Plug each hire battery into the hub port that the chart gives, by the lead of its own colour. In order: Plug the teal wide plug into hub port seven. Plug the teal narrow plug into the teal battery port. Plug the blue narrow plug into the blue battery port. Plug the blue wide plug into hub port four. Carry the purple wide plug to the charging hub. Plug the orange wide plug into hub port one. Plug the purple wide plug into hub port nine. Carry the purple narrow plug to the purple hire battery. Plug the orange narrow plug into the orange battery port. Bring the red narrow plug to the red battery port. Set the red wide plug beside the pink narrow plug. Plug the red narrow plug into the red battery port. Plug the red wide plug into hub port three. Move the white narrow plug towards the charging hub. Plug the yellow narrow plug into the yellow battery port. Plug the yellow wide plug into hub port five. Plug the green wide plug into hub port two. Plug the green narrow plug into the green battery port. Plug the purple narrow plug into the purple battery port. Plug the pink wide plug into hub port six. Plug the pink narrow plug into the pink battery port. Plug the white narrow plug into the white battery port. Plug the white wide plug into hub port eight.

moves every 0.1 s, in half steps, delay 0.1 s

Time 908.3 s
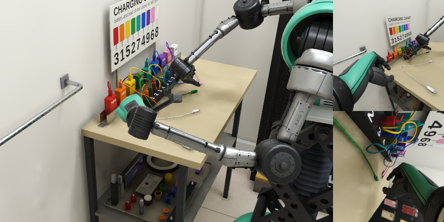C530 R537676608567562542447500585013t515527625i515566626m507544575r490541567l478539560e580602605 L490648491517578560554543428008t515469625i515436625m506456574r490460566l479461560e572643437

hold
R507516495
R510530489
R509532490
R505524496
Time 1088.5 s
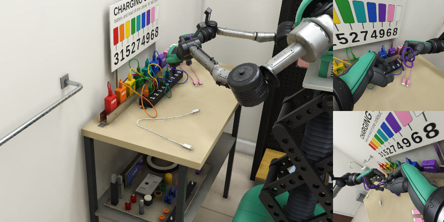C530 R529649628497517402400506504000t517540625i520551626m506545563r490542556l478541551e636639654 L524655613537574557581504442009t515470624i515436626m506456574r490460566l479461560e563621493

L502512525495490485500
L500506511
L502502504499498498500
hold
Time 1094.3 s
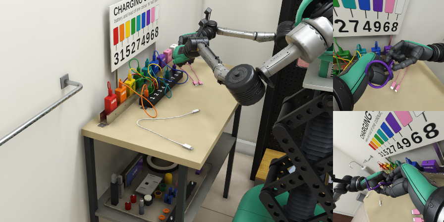C530 R529649629497517402400506504007t515531624i515563626m506544574r490540566l479539560e636639655 L529659626537571560588494454000t515464624i517443626m506455563r490457556l478458551e563627505

R502498525
R501500532
R501502541
R503506551
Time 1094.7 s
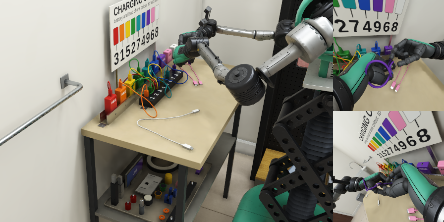C530 R529649634497517402400506504007t515531624i515563626m506544574r490540566l479539560e635638656 L529659626537571560588494454000t515464624i517443626m506455563r490457556l478458551e563627505

R504512559499502498500
R510518563499510498500
R519522564501522497500
R526526560501530497500e560518513
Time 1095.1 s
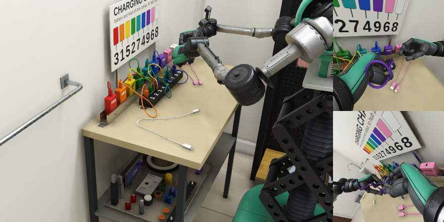C530 R531652647492517402401507509007t515531624i515563626m506544574r490540566l479539560e634635659 L529659626537571560588494454000t515464624i517443626m506455563r490457556l478458551e563627505

R530530559499534498500e569522509
R530530559499536498500
R530532559499538498500 Lt506473488
R527526552499532498500
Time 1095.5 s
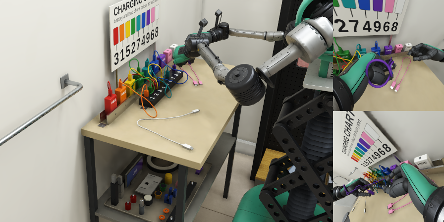C530 R536658660468518407406508533007t515531624i515563626m506544574r490540566l479539560e647640660 L530659626537571560588494454000t515464624i517443626m506455563r490457556l478458551e563627505

R521520539499524498500
R512512523499516498500
R506506508
hold
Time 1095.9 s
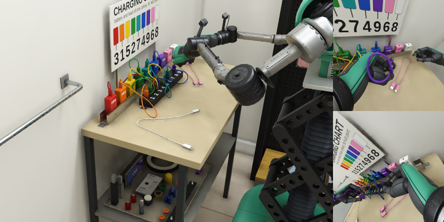C530 R539662668454518413413509548007t515531624i515563626m506544574r490540566l479539560e656642659 L529659626537571560588494454000t518464624i517443626m506455563r490457556l478458551e563627505

hold
hold
R500498500
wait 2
R500500500
Lt502473488
hold
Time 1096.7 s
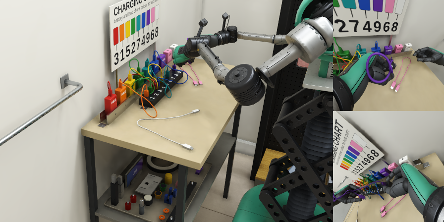C530 R539662668454518413413510548007t515531624i515563626m506544574r490540566l479539560e656642659 L529659626537571560588494454000t518464624i517443626m506455563r490457556l478458551e563627505

L498496501
L493490503499500503500e493490503
L484482509498498505500e489486509
L478474514498498505500
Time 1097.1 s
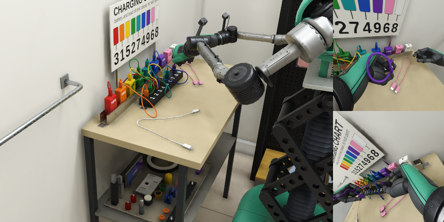C530 R539662668454518413413510548007t515531624i515563626m506544574r490540566l479539560e656642659 L528658626536572560589495454000t517464624i517443626m506455563r490457556l478458551e563627506

L470468522497498508500
L460464528496496511500
L454466535495496513500
L452474540495496513500
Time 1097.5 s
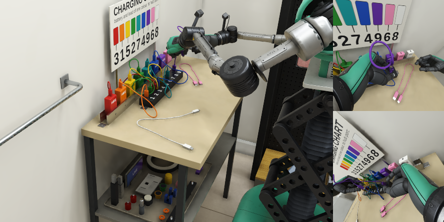C530 R539662668454518413413510548007t515531624i515563626m506544574r490540566l479539560e656642659 L521651631530575558590499456000t517464624i517443626m506455563r490457556l478458551e560623511

L451482548495496513500
L453490551495494513500
L455498552495494513500t501472488i504528486
L456506554492494512500
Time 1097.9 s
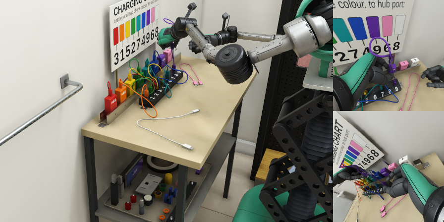C530 R539662668454518413413510548007t515531624i515563626m506544574r490540566l479539560e656642659 L510648641521580556591505458000t517464624i517443626m506455563r490457556l478458551e557619524

L461512550494496511500
L467520545496496511500
L475526533498496510500
L485526522497496508500
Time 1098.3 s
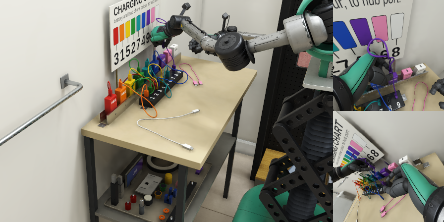C530 R539662668454518413413510548007t515531624i515563626m506544574r490540566l479539560e656642659 L502652651514584553591510460000t514464624i517443626m506455563r490457556l478458551e558615539

L492524512
L498518505499498503500
L500512500
hold
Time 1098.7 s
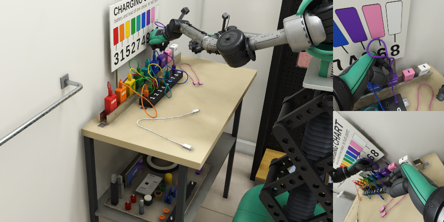C530 R539662668454518413413510548007t515531624i515563626m506544574r490540566l479539560e656642659 L501656653511585552592512462000t513464624i517443626m506455563r490457556l478458551e560615545

hold
L500500500
hold
hold
hold
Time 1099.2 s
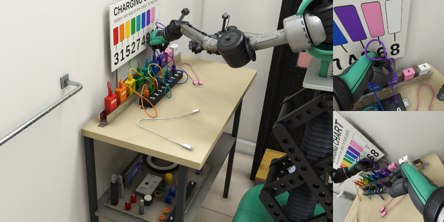C530 R539662668454518413413510548007t515531624i515563626m506544574r490540566l479539560e656642659 L501657654510585552592512462000t513464624i517443626m506455563r490457556l478458551e560615545

hold
L502504499499494498500t505472487i504529485
L503508501499490498500
L505510502498488496500
L505510502498490496500
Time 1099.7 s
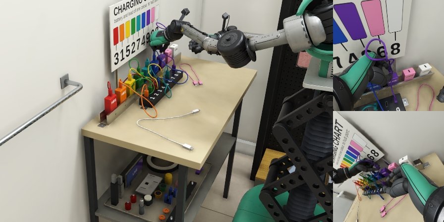C530 R539662668454518413413510548007t515531624i515563626m506544574r490540566l479539560e656642659 L501658653510585552593511464000t512464624i517443626m506455563r490457556l478458551e561615545

L503506501498492496500
hold
L500500500500500500500
hold
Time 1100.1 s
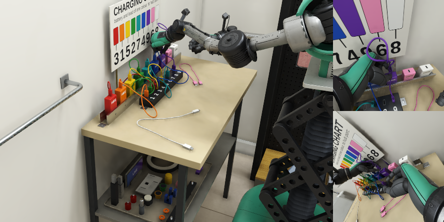C530 R539662668454518413413510548007t515531624i515563626m506544574r490540566l479539560e656642659 L501659654508585552595509470000t511463623i517443626m506455563r490457556l478458551e562616547

hold
hold
L500498500499490494500t507474489i504528486e497494503
L501498502499480487500t507476491i504526488
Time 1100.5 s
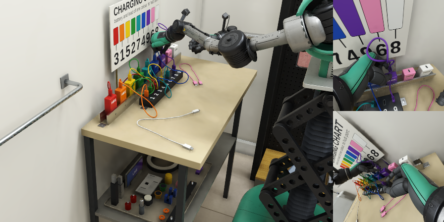C530 R539662668454518413413510548007t515531624i515563626m506544574r490540566l479539560e656642659 L501659654508585552595509470000t510463623i517443626m506455563r490457556l478458551e562616547

L501500502498478486500t507477491i503525488
L501500502497480488500i504525489
L503500501498486495500t507477491i504524489
L502500499499494498500i503524490
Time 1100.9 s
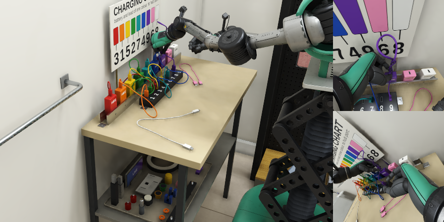C530 R539662668454518413413510548007t515531624i515563626m506544574r490540566l479539560e656642659 L501659654509585552599500483000t511464624i517443626m506455563r490457556l478458551e562614550

Lt506478492i503523490
hold
hold
hold
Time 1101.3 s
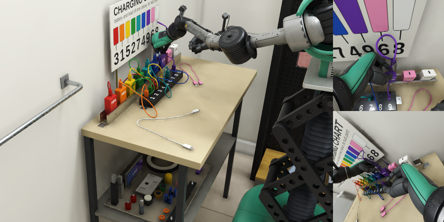C530 R539662668454518413413510548007t515531624i515563626m506544574r490540566l479539560e656642659 L501659654509585552599499485000t511464624i519443626m506455563r490457556l478458551e563614550

hold
L502502499t507477491i502525488
L500504500498500501500
L501504502496500502500
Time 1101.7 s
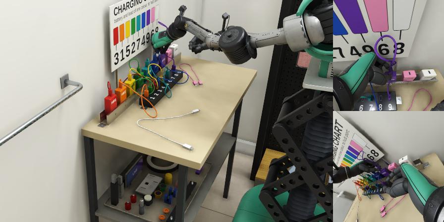C530 R539662668454518413413510548007t515531624i515563626m506544574r490540566l479539560e656642659 L501660654508585551599499486000t511463624i519443626m506455563r490457556l478458551e563614550

L501506502e498490505
L502506499498500501500e496490500
Le497494497
L502506499
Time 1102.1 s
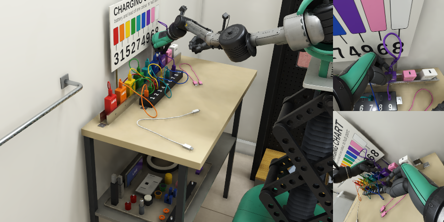C530 R539662668454518413413510548007t515531624i515563626m506544574r490540566l479539560e656642659 L501660654508586550599500485000t511464624i516443626m506455563r490457556l478458550e562612551

L500506500
L500506500498498501500
hold
L502506499500500500500
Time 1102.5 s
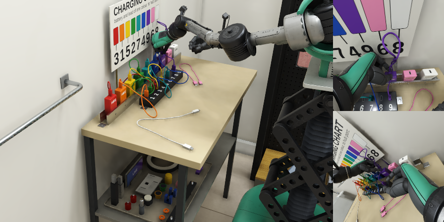C530 R539662668454518413413510548007t515531624i515563626m506544574r490540566l479539560e656642659 L501660654507587549599500485000t512464624i516443626m506455563r490457556l478458550e562612551

hold
hold
hold
L500508500498498501500t506471488i506529486
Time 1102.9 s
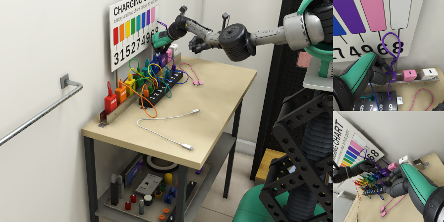C530 R539662668454518413413510548007t515531624i515563626m506544574r490540566l479539560e656642659 L501660654507587549599500485000t512464624i516443626m506455563r490457556l478458551e562612551

L500512500t507467485i507533483
L503512501498498501500t507467484i507533482
L503514503i507534482e498494505
L503514501497498499500t507467484
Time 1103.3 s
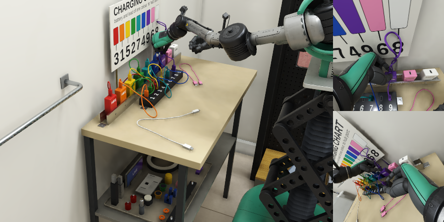C530 R539661667454518413413509548007t515531624i515563626m506544574r490540566l479539560e656642659 L501660654506587549599501486000t512464624i516443626m506455563r490457556l478458551e563612552

L500514496
Le497498499
L500516500
hold
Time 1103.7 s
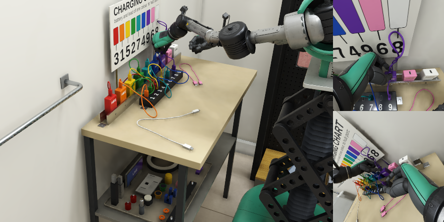C530 R539662668454518413413509548007t515531624i515563626m506544574r490540566l479539560e656642659 L502660655506587548599501487000t512463624i516442626m506455563r490457556l478458551e562610552

hold
hold
hold
hold
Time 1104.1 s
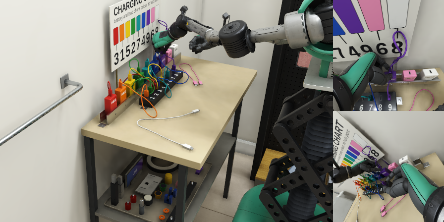C530 R540662667454518413413509548007t515531624i515563626m506544574r490540566l479539560e656642659 L502660655506587548599501487000t512463624i516442626m506455563r490457556l478458550e562610552

L500516496t507466483i507537479
L499518494t507465483
L498520496
hold
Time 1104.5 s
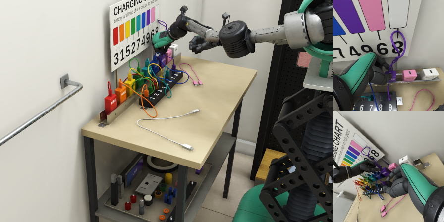C530 R540661667454518413413509548007t515531624i515563626m506544574r490540566l479539560e656642659 L502660655506587548599501487000t512463624i517442626m506455563r490457556l478458550e561610552

L500520496
L499522494
hold
hold
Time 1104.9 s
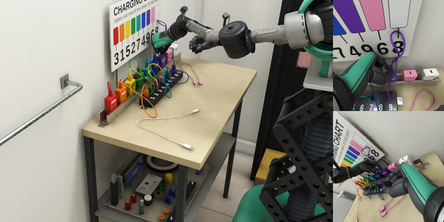C530 R540661667454518413413509548007t515531624i515563626m506544574r490540566l479539560e656642659 L501660654506587549599501487000t512463624i517442626m506455563r490457556l478458550e561610552

L499522498
hold
hold
hold
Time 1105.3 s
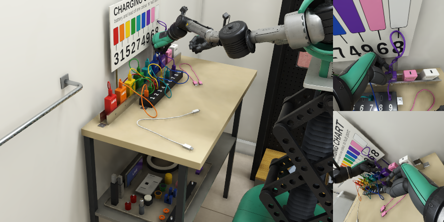C530 R540661667454518413413509548007t515531624i515563626m506544574r490540566l479539560e656642659 L501660654506587549599501487000t512463624i517442626m506455563r490457556l478458550e562610552

hold
L501514497t507468485i506534482
L501508497t506471487i505532484
L500502500t506473488i505530485
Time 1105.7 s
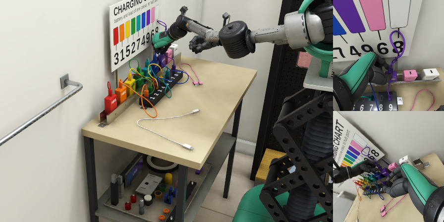C530 R540661667454518413413509548007t515531624i515563626m506544574r490540566l479539560e656642659 L501660654506587548599501487000t512463624i517442626m506455563r490457556l478458550e561610552

L500498500t506474489i505529486
Lt506475490i504528487
hold
Lt506475490i505527488
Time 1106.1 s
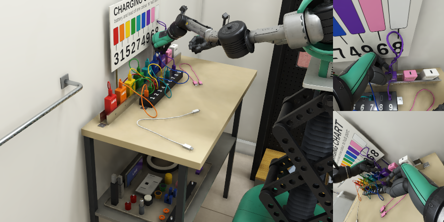C530 R539662668454518413413510548007t515531624i515563626m506544574r490540566l479539560e656642659 L501660654506588548599500487000t511463624i516442626m506455563r490457556l478458550e561610552

Lt506475490i504526488
hold
hold
hold
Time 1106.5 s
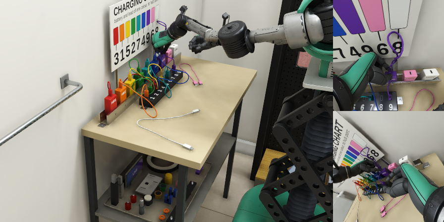C530 R539662668454518413413510548007t515531624i515563626m506544574r490540566l479539560e656642659 L501660654506588548599500487000t511464624i516443626m506455563r490457556l478458550e561610552

L502498499
L500496500
hold
L496498502
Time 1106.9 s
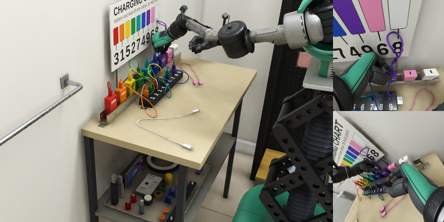C530 R539662668454518413413510548007t515531624i515563626m506544574r490540566l479539560e656642659 L501660654506588548599500487000t511464624i516443626m506455563r490457556l478458550e561610552

L498502501t506476491i505525489
L498504501
L500506500
L500506500
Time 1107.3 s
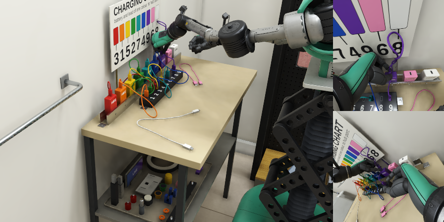C530 R539662668454518413413510548007t515531624i515563626m506544574r490540566l479539560e656642659 L501660655506588548599500487000t511464624i516443626m506455563r490457556l478458550e562609552

hold
hold
hold
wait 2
L500500500
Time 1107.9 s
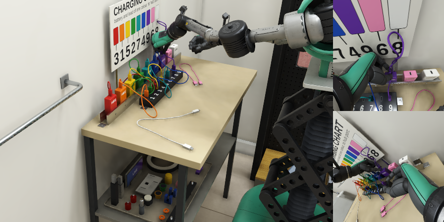C530 R539662668454518413413510548007t515531624i515563626m506544574r490540566l479539560e656642659 L501660655506588548599501487000t512464624i516443626m506455563r490457556l478458550e562609553

L500496500
L499496498
hold
L499500498
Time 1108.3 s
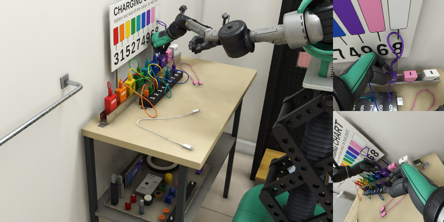C530 R539662668454518413413510548007t515531624i515563626m506544574r490540566l479539560e656642659 L501660655506588548599500487000t511465624i516443626m506455563r490457556l478458550e561609552

L499504498
L499506498
L499508498
hold
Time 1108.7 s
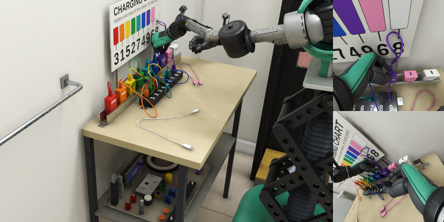C530 R539662668454518413413509548007t515531624i515563626m506544574r490540566l479539560e656642659 L501660654506588548599500487000t512465624i516443626m506455563r490457556l478458550e562609552

hold
hold
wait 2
L499502498
L500496500e494494496
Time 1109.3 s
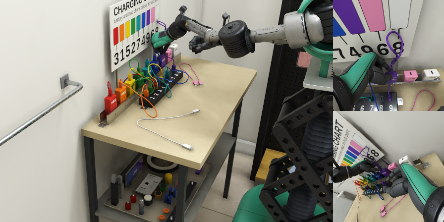C530 R539662668454518413413510548007t515531624i515563626m506544574r490540566l479539560e656642659 L501660654506588548599501487000t512465624i516443626m506455563r490457556l478458550e562610552

L500494500e494492496
L500490500t506476491i505524490
hold
hold
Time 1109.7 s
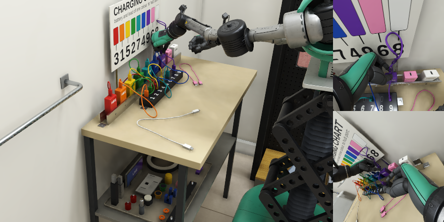C530 R539662668454518413413510548007t515531624i515563626m506544574r490540566l479539560e656642659 L501659655506588548599500487001t512465624i516443626m506455563r490457556l478458550e561608552

hold
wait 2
L500502500t506469487i506530485
L500502500500502500500t507467485i507532483
L500502500
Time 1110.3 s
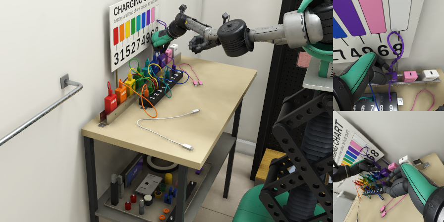C530 R539662668454518413413510548007t515531624i515563626m506544574r490540566l479539560e656642659 L501659654506588548599500487000t511464624i516443626m506455563r490457556l478458550e561608552

L500502500
L502504499
L502506499
L499506498
